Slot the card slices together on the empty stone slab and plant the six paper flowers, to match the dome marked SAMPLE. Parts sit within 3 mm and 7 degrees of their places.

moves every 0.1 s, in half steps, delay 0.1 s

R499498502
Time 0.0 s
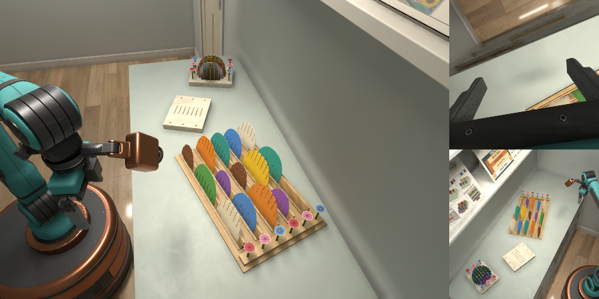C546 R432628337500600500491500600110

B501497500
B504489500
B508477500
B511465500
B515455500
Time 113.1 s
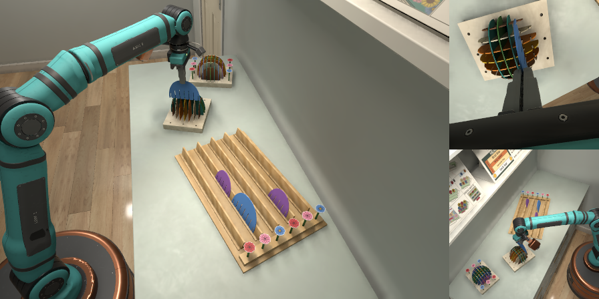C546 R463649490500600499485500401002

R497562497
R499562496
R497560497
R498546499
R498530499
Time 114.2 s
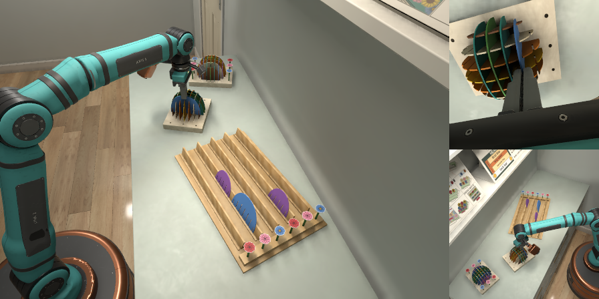C546 R462666490500600499485499401002

hold
R498498499500500500500
hold
hold
hold
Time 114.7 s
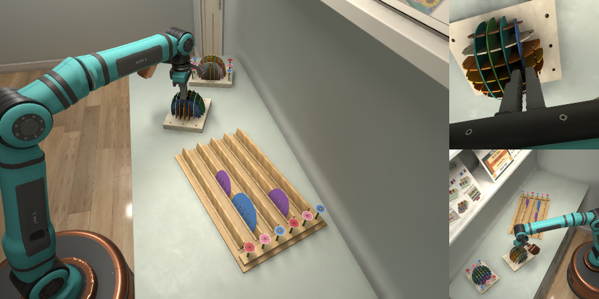C546 R462666490500600500485500401007

R500482494
R505466486500502500500
R519450462498508501500
R534444433496516501517
R551452402494522502500
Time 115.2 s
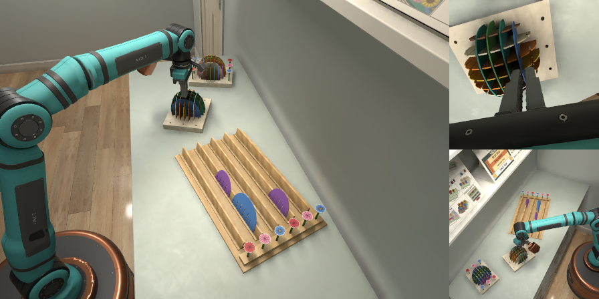C546 R464661488500600499483499401007

R561466385494524500500
R567482375492526500500
R568492373492526502500
R567496371492528502500
R569498368492528502500
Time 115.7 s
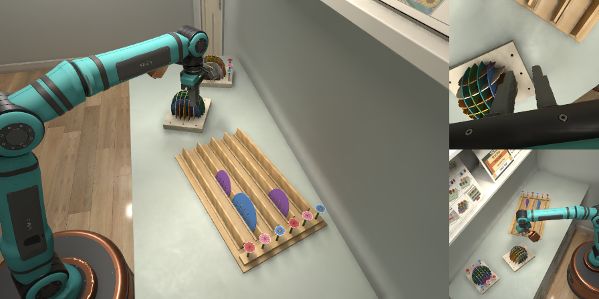C546 R477656465498600495467495406024

R569498368492530502500
R569500370490530503500
R567500371491530504500
R567500371491530504500
R567498371493530504500
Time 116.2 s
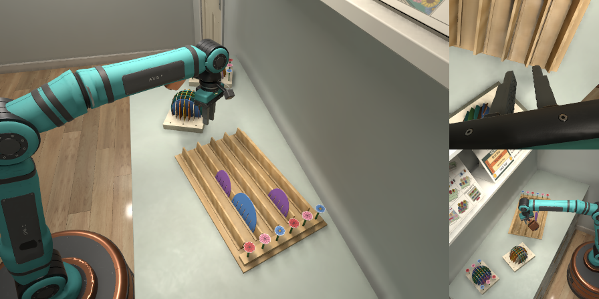C546 R491656439494599491449489415024

R567498371493532504500
R567498371493532504500
R567500371493530504500
R567500371493530506500
R567500371493528506500
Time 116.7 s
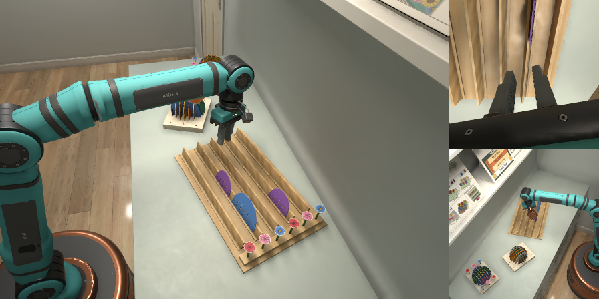C546 R505657414488599488432483428024

R567498371493528506500
R567500371493528504500
R566506371493526504500
R562516374495526505500
R551532387495522505500
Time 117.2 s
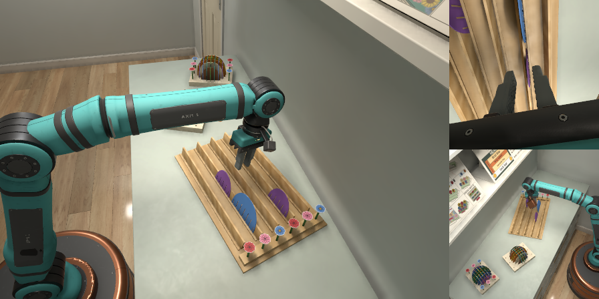C546 R518657388482597487420478444024

R537544405497518503500
R518546435
R505538464498506501500
R498524484
hold
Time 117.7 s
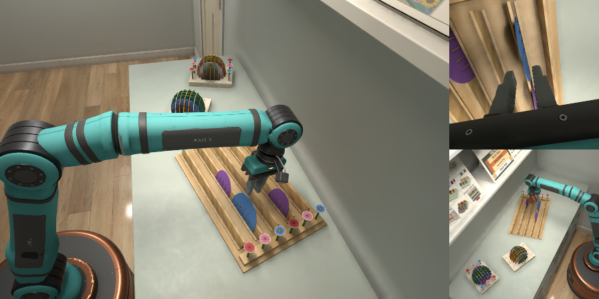C546 R524666373478597488416475452024

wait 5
R498498501
hold
hold
R494512500
R491526496
R488536495
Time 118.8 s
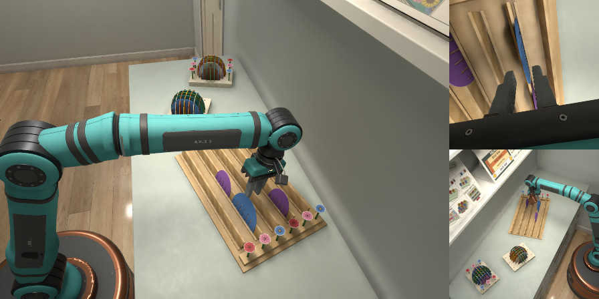C546 R524667373478597488416475453024

R490536494
R490528494
R493520496
R495510497
hold
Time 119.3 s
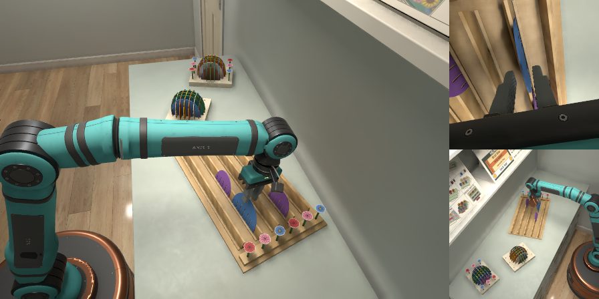C546 R523674372478597488416475453024

hold
R498500499500500500476
hold
hold
hold
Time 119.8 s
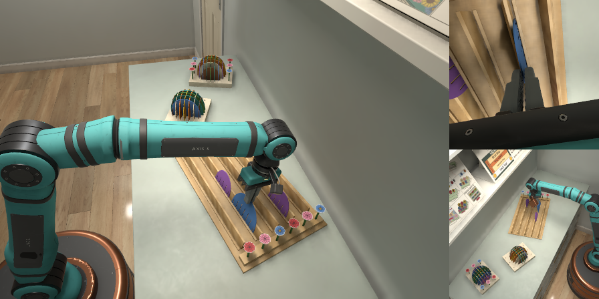C546 R522675372478597488416475453002

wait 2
R502482501
R505460503
R510424508
R511396518499498498500
R501388543501492498500
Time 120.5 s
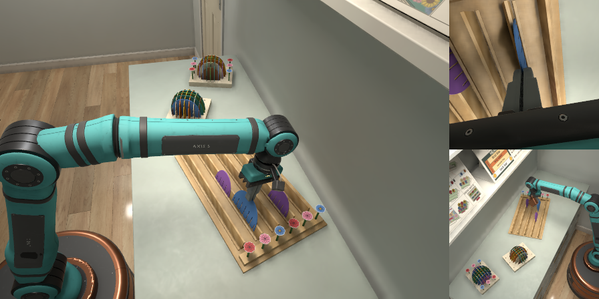C546 R523670372478597488416475453002

R484396574503486495500
R463418605503480495500
R449438623503478495500
R441458631505476495500
R438468634505476495500
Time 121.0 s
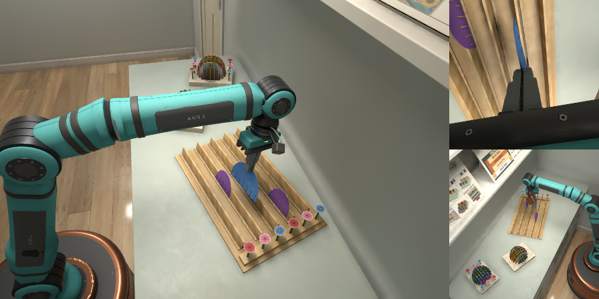C546 R520651387482597487420478445002

R438474634507474494500
R436474635505474495500
R436474635507472496500
R436474635507472496500
R436476635507472496500
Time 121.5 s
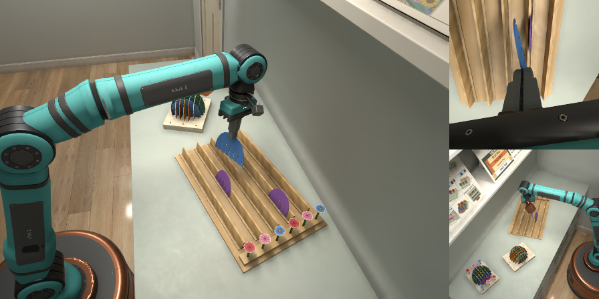C546 R508646414488598487430482431002

R436476635507472496500
R437476637509472496500
R437474637509472496500
R436474635509472496500
R436474635507472496500
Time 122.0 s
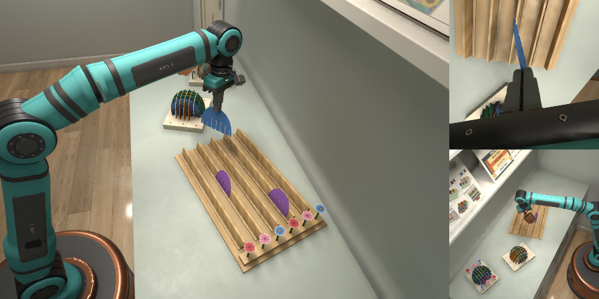C546 R496642442493599490445488418002

R436476635507472496500
R436474635508472498500
R436476635510472497500
R434476635510472497500
R434480635510474497500
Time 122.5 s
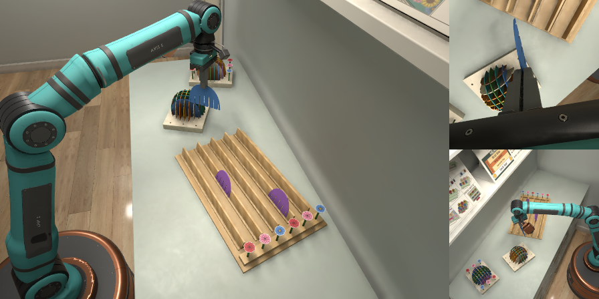C546 R483637469497600493462493408002

R435486637508474498500
R436498635508476500500
R437514632508476500500
R444538612506480500500
R455558588506486498500
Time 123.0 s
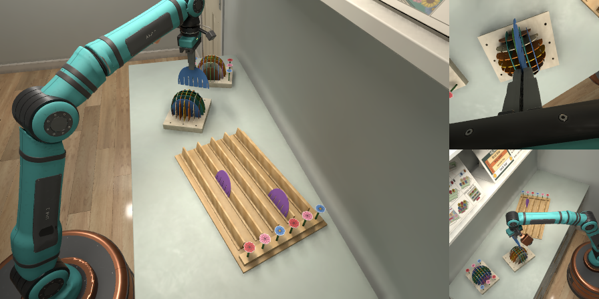C546 R471635497499600498479498402002

R471560553504492499500
R484550527
R492528510
R496512501
hold
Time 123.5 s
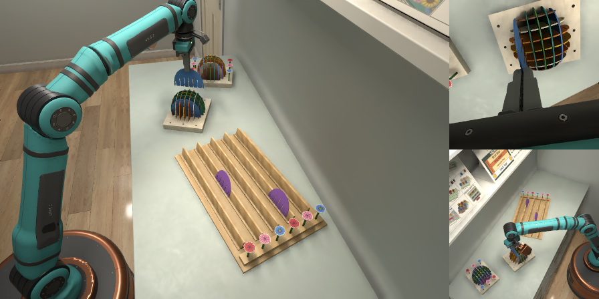C546 R465646509500600500485500401002

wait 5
R499496496
hold
hold
R497504497
R497516497498498501500
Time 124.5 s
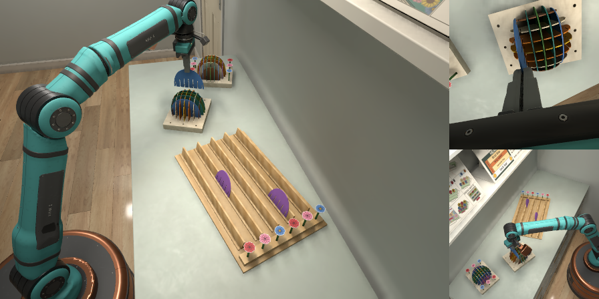C546 R465646509500600501485501401002

R497534497
R499550498
R499560498
R499562498
R498564499
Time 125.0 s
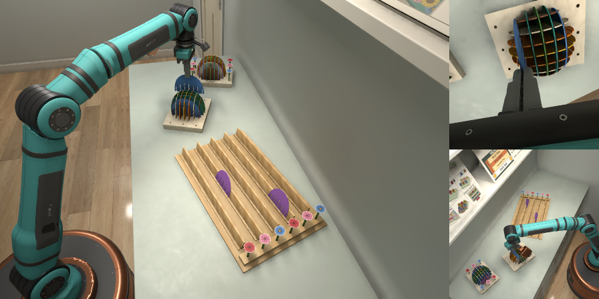C546 R465654509500600500486500401002

R498560499
R497548497
R497528497
hold
R498502499
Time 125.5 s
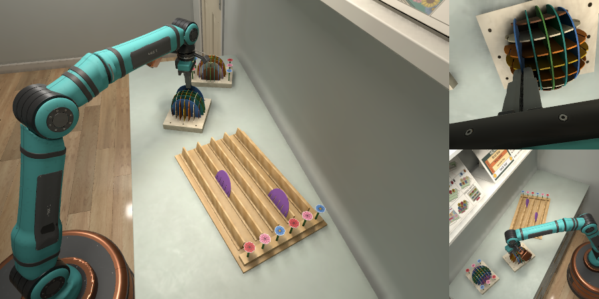C546 R465665509500600499486499401002

hold
hold
hold
R499496496500500500510
R499496498500500500507
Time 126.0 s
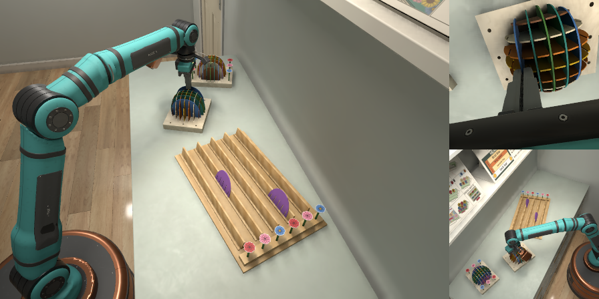C546 R465666509500600500486500401002

hold
R498496499
hold
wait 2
R499482496
R501466489
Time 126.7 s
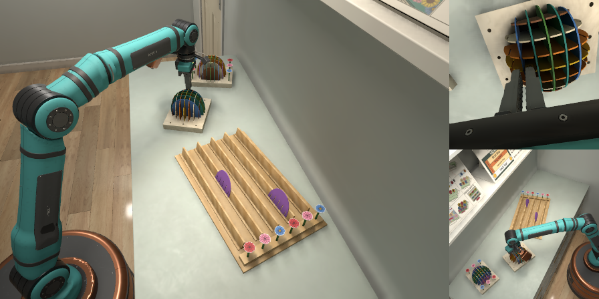C546 R465666509500600499486499401007

R510442468500508500500
R522428443498514501500
R535432412494522500500
R545448389492526500517
R550470375492530502500
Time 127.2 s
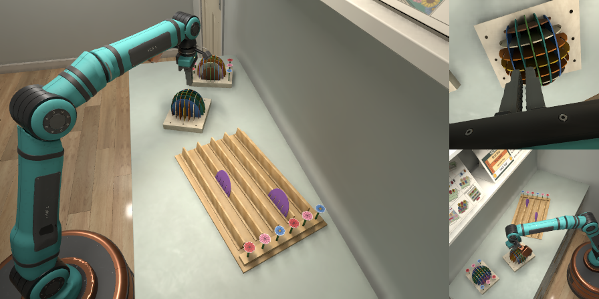C546 R468656502499600499480499402007

R552484368492532502500
R554496366492532502500
R554504366490532503500
R554508366490532503500
R553510364491534504500
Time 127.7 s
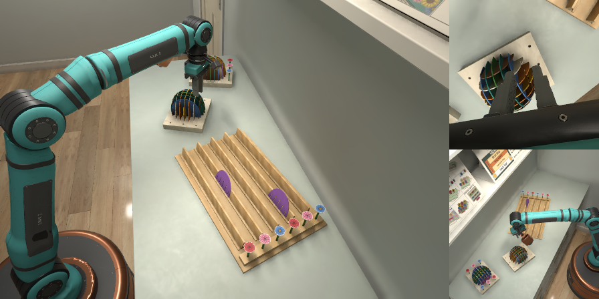C546 R479653477497600494460493409024

R553510364491534504500
R551510365491534504500
R552512367491534504500
R552510368493534506500
R552510368493534506500
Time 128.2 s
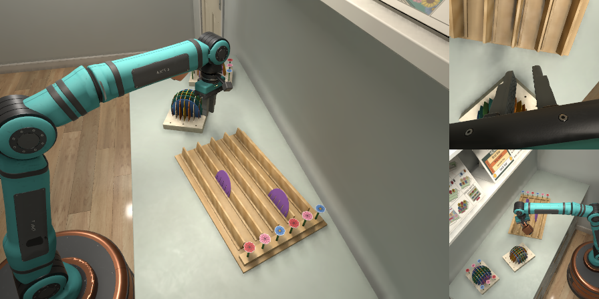C546 R490656450491599489440486421024

R552512368493532506500
R552512367493532506500
R550514367493532506500
R550520367493530506500
R545528372493528506500
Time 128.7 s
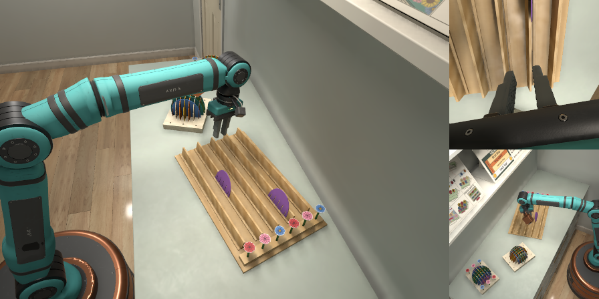C546 R501659424484598488424480438024

R535542388495524505500
R523552407495520503500
R510552437497512503500
R501540465498506501500
R498524484
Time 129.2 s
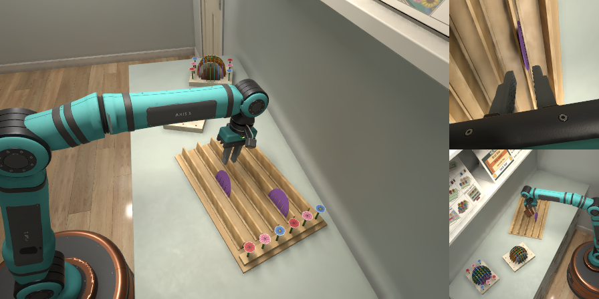C546 R508668403478597488416475452024

hold
hold
hold
hold
R493510498
R490524494
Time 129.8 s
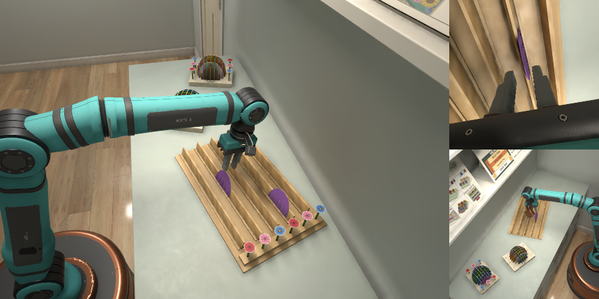C546 R508671401478597488416475452024

R488536493
R488536493
R490528494
R493520496
hold
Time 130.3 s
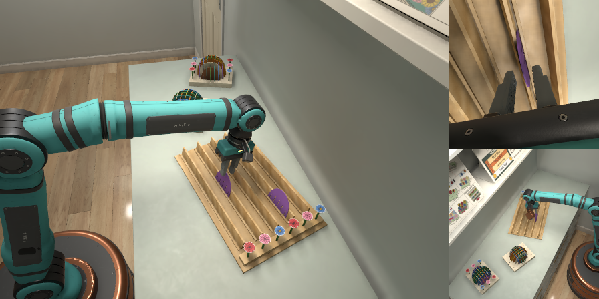C546 R506677400478597488416475452024

hold
R498500499
R498498499500500500476
hold
hold
hold
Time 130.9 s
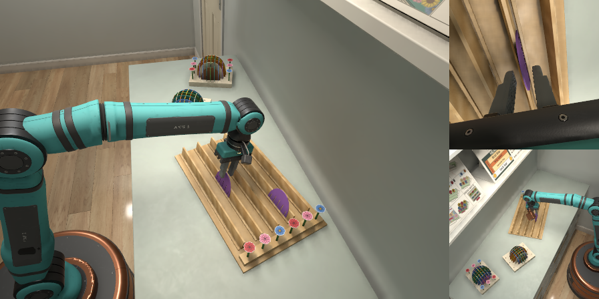C546 R505679400478597488416475452024

hold
hold
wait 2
R502482499
R504462501
R510428506
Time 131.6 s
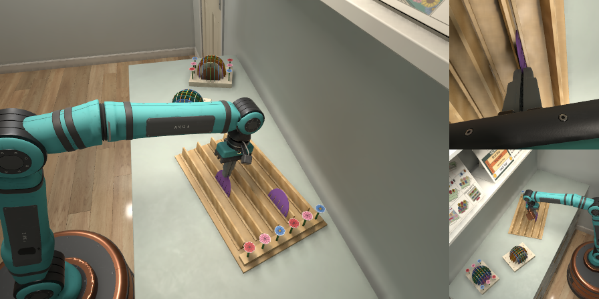C546 R505679400478597488416475452002

R510402514500498500500
R499388537501490498500
R482392565503480495500
R460412591504470493500
R444434610506466492500
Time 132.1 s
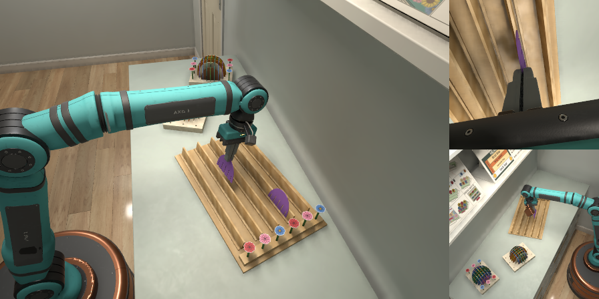C546 R507661405480597487417476449002

R434452619508462492500
R431462622508462492500
R429468622508460492500
R427470625509460494500
R427472625511458493500
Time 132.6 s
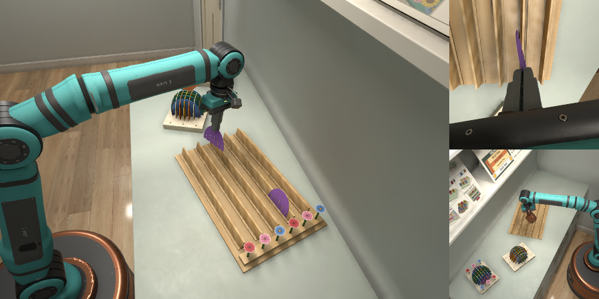C546 R495651428489599487432483429002

R425470625511458493500
R425470625513458495500
R425470625511458495500
R425476625512460497500
R423482626512460497500
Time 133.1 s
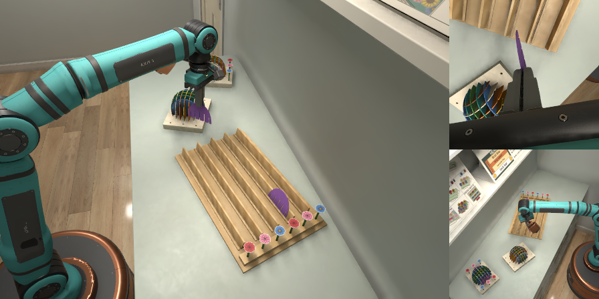C546 R480646454496600492455491411002

R423496626512462497500
R427512623512464497500
R437536605510470499500
R450554584508478500500
R468556550
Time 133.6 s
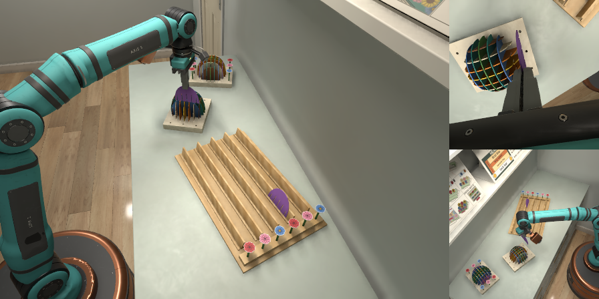C546 R466646479500600498480498402002

R482548525
R492528508502498499500
hold
hold
hold
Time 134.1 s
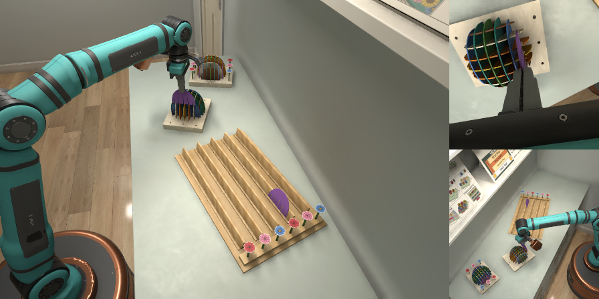C546 R462655486500600500485500401002

hold
R499506496
R499516496498500501500
R499532496
R499544498
R498554499
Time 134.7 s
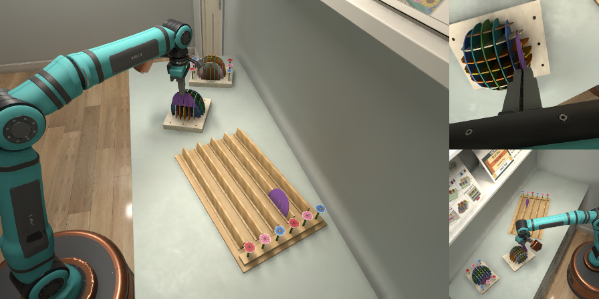C546 R462658486500600499485499401002

R498556499
R498542499
R499528498
hold
hold
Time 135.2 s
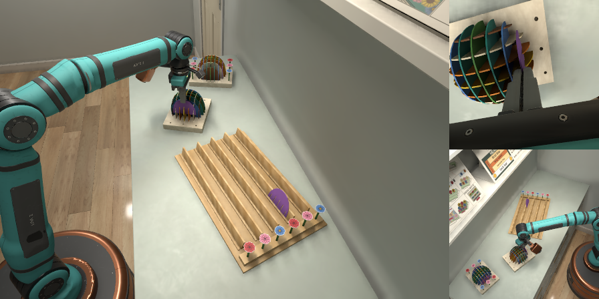C546 R462668486500600499485499401002

hold
hold
R497496497500500500510
R497496497500500500507
hold
R498498499
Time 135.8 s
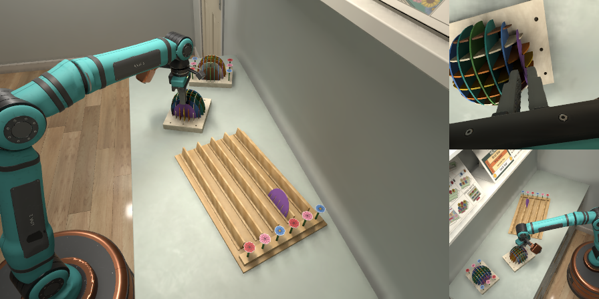C546 R462668485500600499485499401007

hold
hold
R501482496
R507466488500504500500
R528448464500508500500
R548444438498516501522
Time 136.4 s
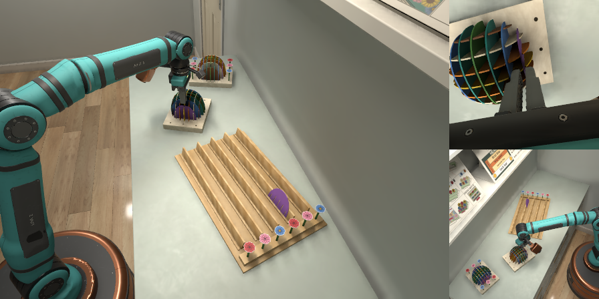C546 R462666485500600499485499401007

R572452413498520501500
R585468397498524501500
R593484389498526499500
R594494386496526499500
R594498384496528499500
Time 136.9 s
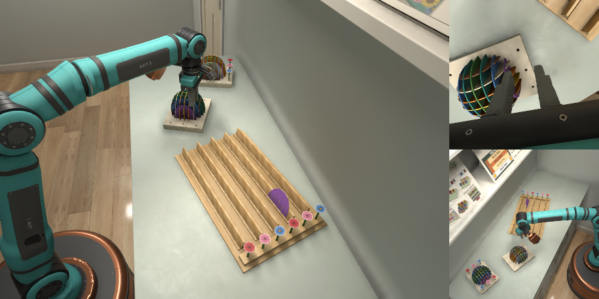C546 R476659470499600498472498404029

R594500384496528501500
R596500384496530501500
R596500384496530501500
R596500386494530502500
R594500386494530502500
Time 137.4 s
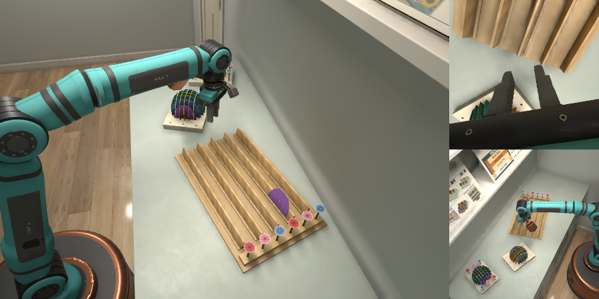C546 R495659447497600496454495412029

R594500384496530501500
R596500384496530501500
R596498384496530501500
R594498386496530501500
R594502386496530501500
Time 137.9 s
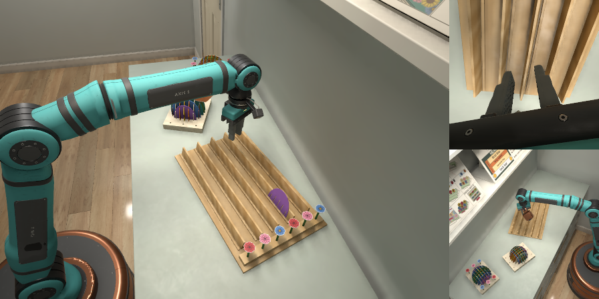C546 R514659424495600495436493423029

R594500386496530501500
R594500384496528501500
R594502384497528503500
R594508384497526503500
R590516387499526502500
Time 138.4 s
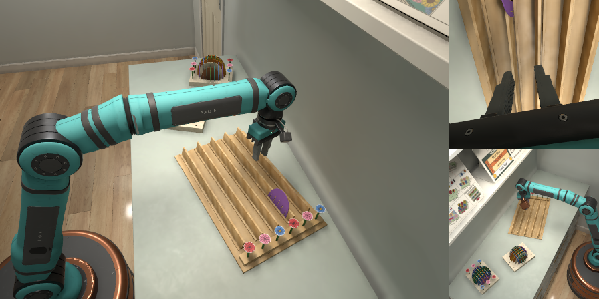C546 R534660402492599494422490438029

R579532401498522501500
R561546416498518501500
R537550443
R518542466498506501500
R505526486
